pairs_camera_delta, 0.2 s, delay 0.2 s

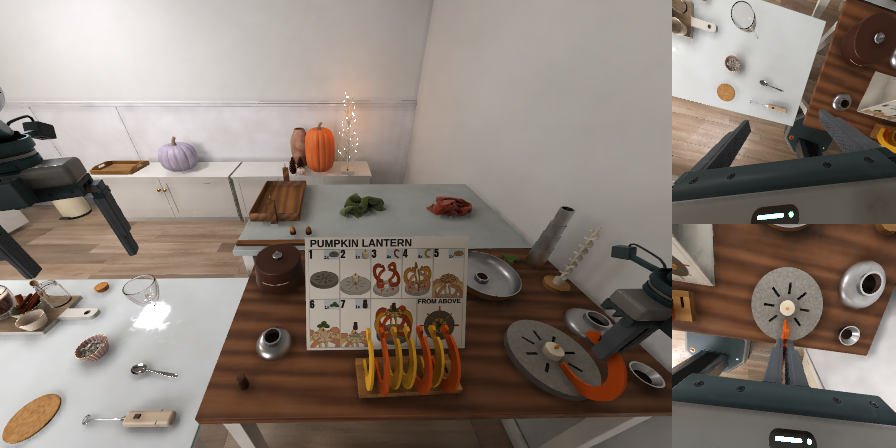R 546 259 482, 0 83 56, 100 0 1, 5. L -443 59 418, 0 83 56, 91 -23 34, 128. Base. Camera 636, 0 -83 -56

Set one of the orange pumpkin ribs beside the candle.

R: position x=+0 y=+1 z=+1 grip=+23 | L: position x=+0 y=+0 z=+0 rotation rx=+0.0 ry=+0.0 rz=-0.1 | base forward=+0 left=+0 turn_left=+0.0
